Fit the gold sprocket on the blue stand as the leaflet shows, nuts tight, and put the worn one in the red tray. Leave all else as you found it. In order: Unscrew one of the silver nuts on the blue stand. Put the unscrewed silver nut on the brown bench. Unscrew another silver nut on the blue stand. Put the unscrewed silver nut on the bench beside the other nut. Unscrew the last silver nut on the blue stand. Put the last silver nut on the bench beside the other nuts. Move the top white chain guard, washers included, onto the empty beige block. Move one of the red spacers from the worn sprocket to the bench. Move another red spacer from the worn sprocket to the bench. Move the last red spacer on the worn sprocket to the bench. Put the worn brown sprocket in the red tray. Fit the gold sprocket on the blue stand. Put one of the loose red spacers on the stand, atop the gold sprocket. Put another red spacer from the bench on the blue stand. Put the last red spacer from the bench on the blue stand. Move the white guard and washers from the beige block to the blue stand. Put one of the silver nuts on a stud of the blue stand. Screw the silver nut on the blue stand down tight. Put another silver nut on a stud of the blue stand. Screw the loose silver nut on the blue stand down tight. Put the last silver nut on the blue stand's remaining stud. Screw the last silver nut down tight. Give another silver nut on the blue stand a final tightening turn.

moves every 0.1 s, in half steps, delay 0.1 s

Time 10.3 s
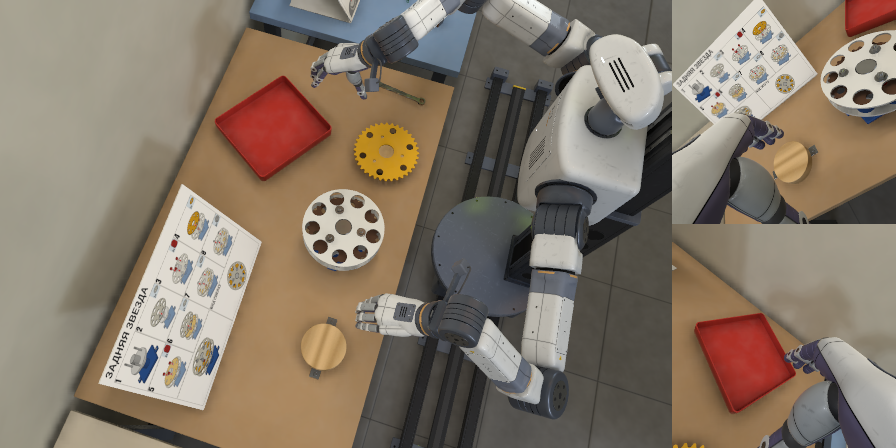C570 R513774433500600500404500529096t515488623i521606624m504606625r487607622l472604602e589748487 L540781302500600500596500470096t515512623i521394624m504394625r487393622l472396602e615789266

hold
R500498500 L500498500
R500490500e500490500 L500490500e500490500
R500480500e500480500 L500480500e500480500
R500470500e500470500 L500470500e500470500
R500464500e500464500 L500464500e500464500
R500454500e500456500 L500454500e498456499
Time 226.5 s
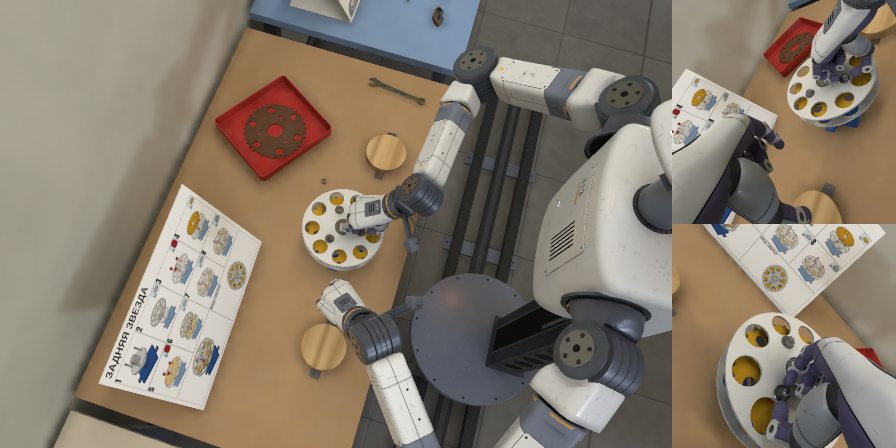C570 R529808355500600500400500501009t518530606i518565608m507544574r490540566l479539560e591756431 L516786307500600499553499415049t515497624i515409625m506456574r490460566l478461560e560746211

R503500552e525480539
R479502560501500498500
R466504533
R469500471
R486498432
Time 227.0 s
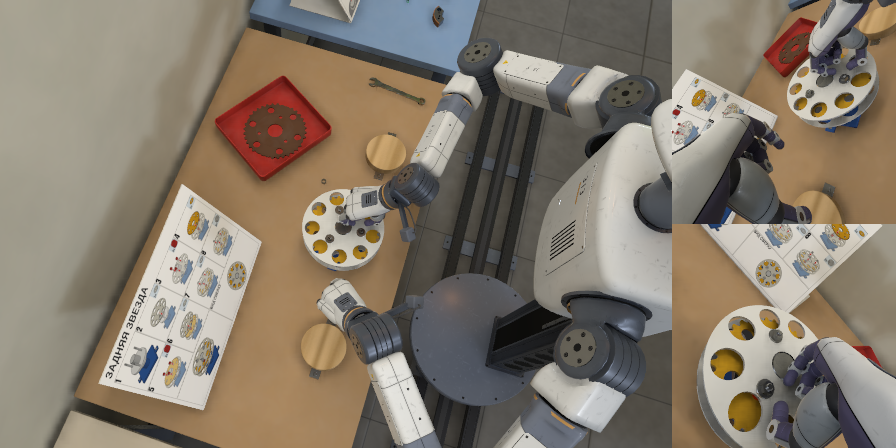C570 R525808360500600500400500501009t518530606i518564608m507544574r490540566l479539560e591754433 L516786308500600499553499415049t515497624i515409625m506456574r490460566l478461560e560746211

R506498440
R518498464
R512502500t509502499e506498509
R504502531t502501500e515488526
R502500532e512490522
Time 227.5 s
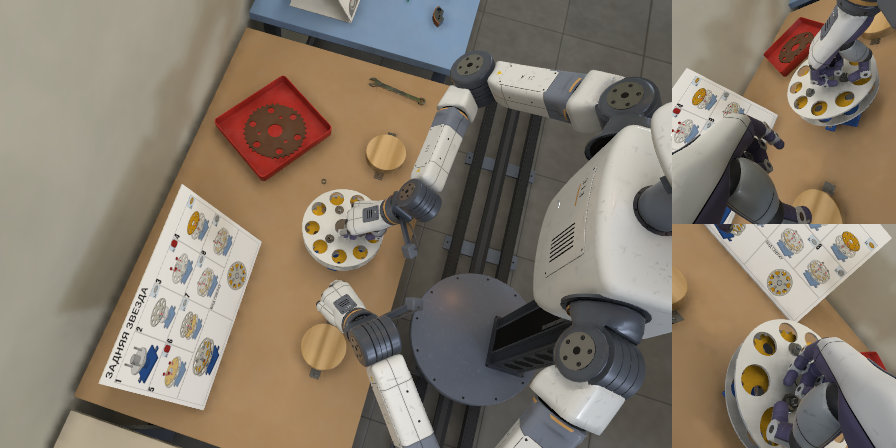C570 R527808354500600500400500500009t518530607i518564608m507544574r490540566l479539560e589756429 L516786306500600500553499415049t515497624i515409625m506456574r490460566l478461560e561746211

Rt499500500e505496510
hold
hold
hold
hold
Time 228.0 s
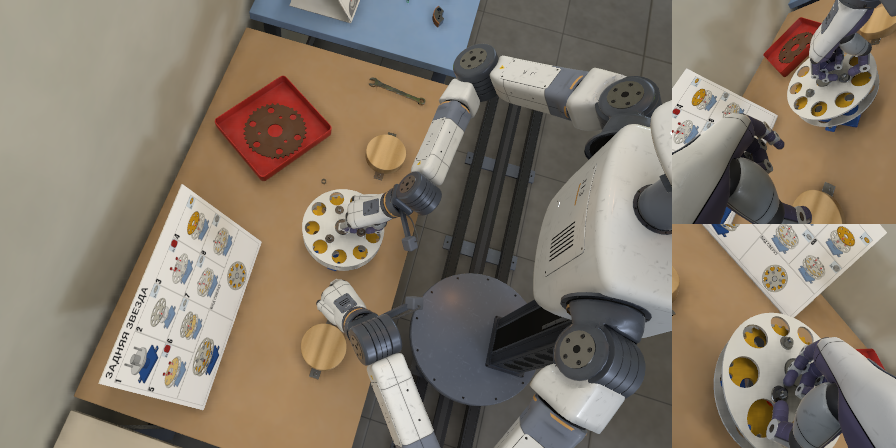C570 R528808357500600500400500500009t518530607i518564608m507544574r490540566l479539560e590755432 L516786307500600499553499415049t515497624i515409625m506456574r490460566l478461560e560746211

R500500500500458500500
R500502500500414500500
R500502500500396500500e497424550
R499502497498398499500e474408534
R497498498497410501500
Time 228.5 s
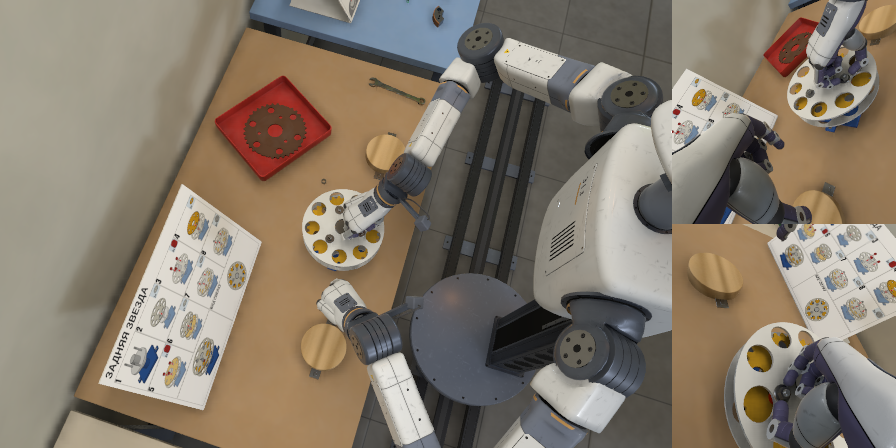C570 R528809357501600501415501447009t517530607i518564608m507544574r490540566l479539560e591746438 L516786307500600499553499415049t515497624i515409625m506456574r490460566l478461560e560746211

R496498500497424501500
R497498501498432499500
R497500501498432499500
R498500499498432499500e485514479
R499500497497430501500e494548472
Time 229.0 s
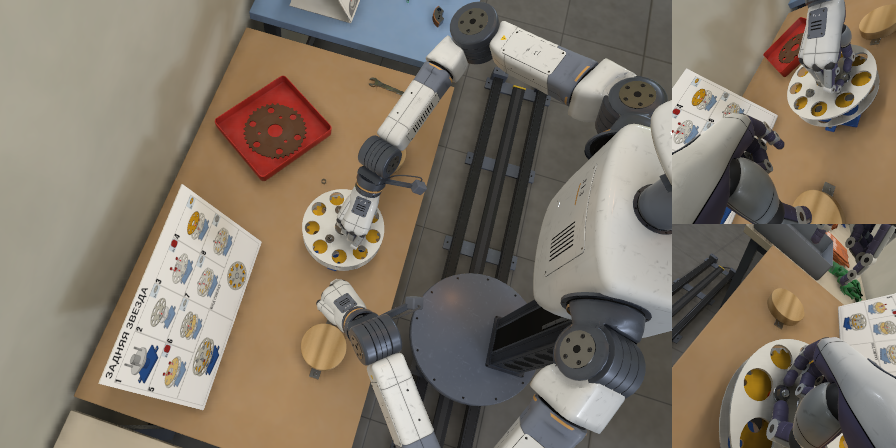C570 R527809357500600501466501406009t517530607i518564608m507544574r490540566l479539560e583731439 L516786307500600499553499415049t515497624i515409625m506456574r490460566l478461560e560746211

R499500497498422499500
R499502497500408500500
R498500496500416500500t500505500i500495500
R499502497500450500500
R500500500500484500500i500495500
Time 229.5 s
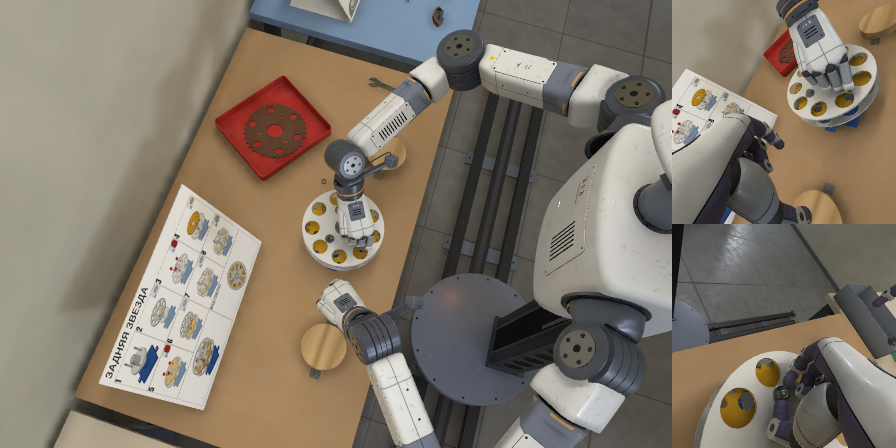C570 R527809356500600500533500406005t517533607i518562608m507544574r490540566l479539560e577739428 L516786307500600499553499415049t515497624i515409625m506456574r490460566l478461560e561746211

Rt500499499i500498499
Rt500502498i501496498m500500499r500500499l500501498
Ri501497498m500500498r500500498
R498502499500512500500t501504498i501495498m500500497r500500497l501500497
R499500502500536500500t501504498i501494497m500500497r500500497l501500498
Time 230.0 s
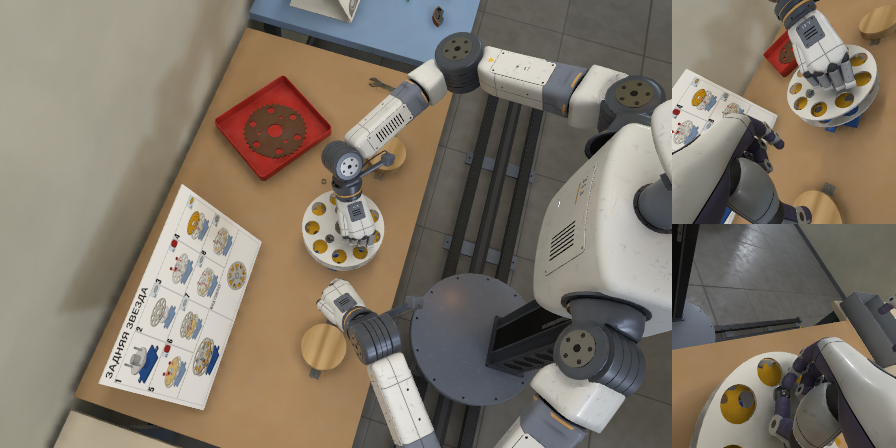C570 R527809356500600500533500406002t518534605i519559607m507544572r490540564l479539558e576740427 L516786307500600499553499415049t515497624i515409625m506456574r490460566l478461560e561746211

R501500503500558500500t501505498l500500498
R500500504500566500500t500506498i501494497m500500498r500501498e531488545
R501500503500568500500t500507498i501493497l500501499
R501500503500568500500t501507497i501492496m500500498
R500502504500568500500t502508497i502491496r500500499l500501499
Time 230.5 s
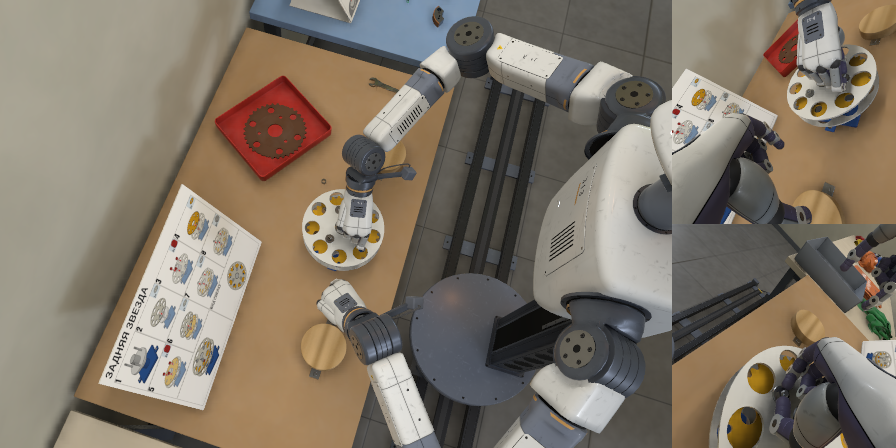C570 R527809356500600500484500401001t517535606i518559608m507544569r490541561l479540556e582738435 L516786307500600499553499415049t515497624i515409625m506456574r490460566l478461560e560747211

R500502504500568500500t502509496i502490495
R501502503500564500500
R502502501500554500500t502510495i502489494m500500499r500501499l501500499
R501502503500546500500
R502502501500544500500t502511494i501488493m500500499r499501498
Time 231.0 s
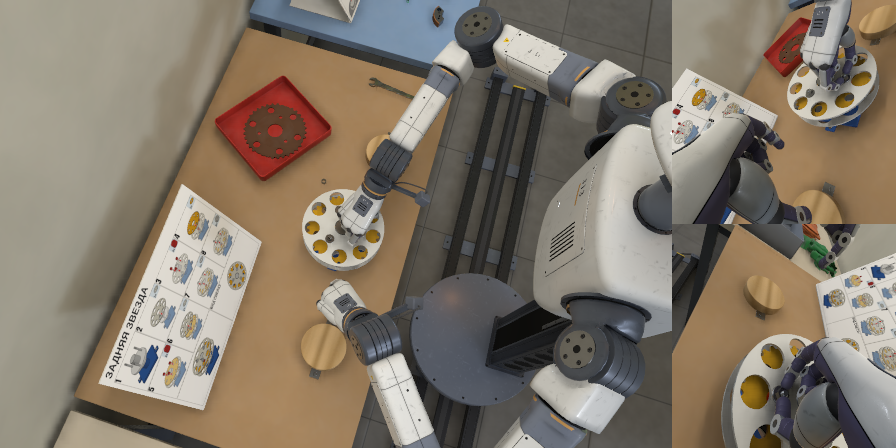C570 R527809357500600500436500423001t517535606i520559608m507544567r490542560l479541554e586736440 L516786307500600499553499415049t515497624i515409625m506456574r490460566l478461560e560747211

R503502499500544500500
R502502501500544500500t503513493i501486492m500500499l500500499
R501502503500542500500
R502502501500542500500
R500502500500536500500t503508496i501492496
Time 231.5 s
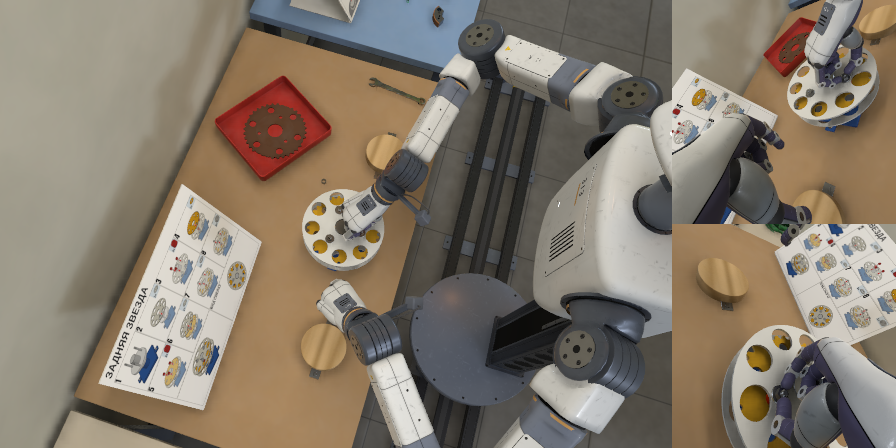C570 R527809357500600500412500452002t515535606i520559608m507544566r490542559l478541553e591745440 L516786307500600499553499415049t515497624i515409625m506456574r490460566l478461560e560747211

Rt501501499i499499499
Rt501498500i499502500
Rt501496501i499504500
R501502498t501495501i499505500
Rt500497501
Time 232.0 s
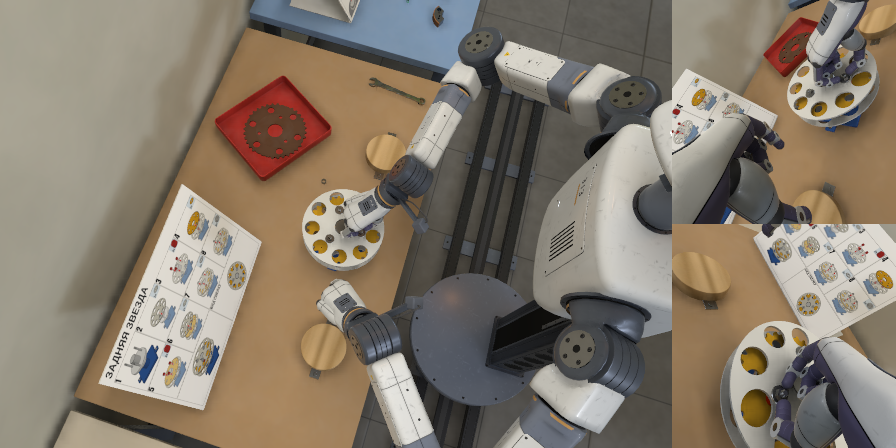C570 R527809357500600500407500463007t516531607i519562608m507544566r490542559l478541553e592749438 L516786307500600499553499415049t515497624i515409625m506456574r490460566l478461560e560747211

Rt500499499i499502500m500500502r500500502l500500502
Rt501500499m500500505l500500503
Rm500500506
Rm500500505r500500502
Rl500500502
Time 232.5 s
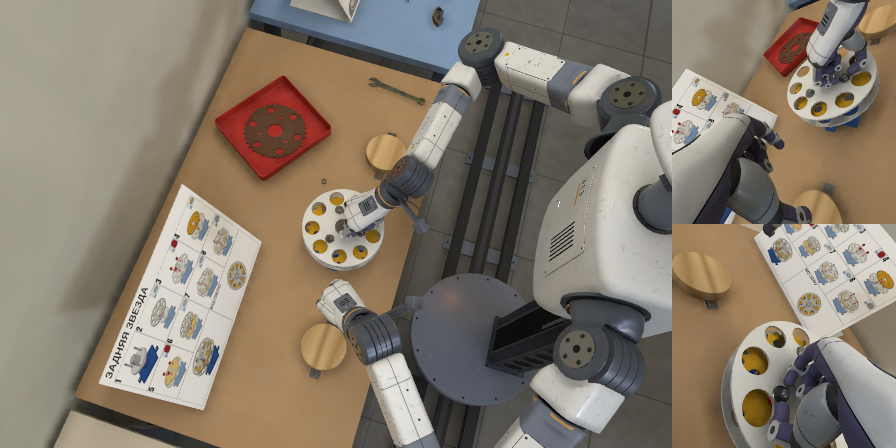C570 R527809357500600500407500463009t517530606i518564608m507544572r490542561l478541556e592749438 L516786307500600499553499415049t515497624i515409625m506456574r490460566l478461560e560747211

Rt501500501m499500502r500500502
Rr500500502
Rt501500500r500500502
Rl501499501
Rr500499501
R499500497r500499501
Rl500499501
Rr500499501
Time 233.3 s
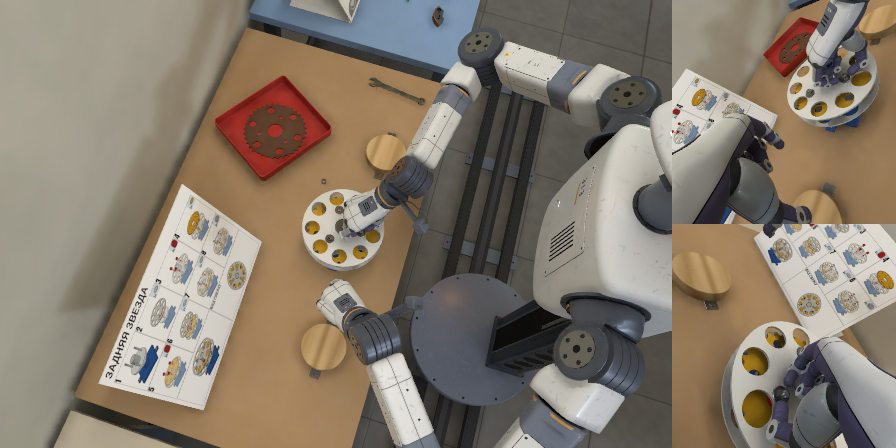C570 R527809357500600500407500463009t518530606i518564608m506544574r490541565l478540559e592749438 L516786307500600499553499415049t515497624i515409625m506456574r490460566l478461560e560747211

hold
Rl501500500
R500500500500496500500
R500502500501466498500e491468511
R500502500501432498500
R499500502500422500500e467420515
R499500502500426500500
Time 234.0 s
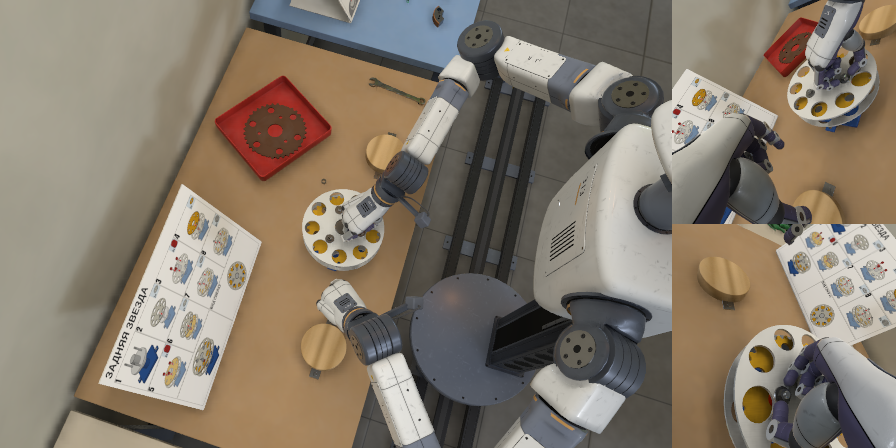C570 R527809356501600501423501437009t518530606i518564608m506544574r490540566l479539559e588739440 L516786307500600499553499415049t515497624i515409625m506456574r490460566l478461560e561746211

R499498502500438500500t500505500i501495500
R497498501500462500500
Ri501495500
R502500501t500502498i500495497
Rt501512493i502487491m500500497r500500498l500500498
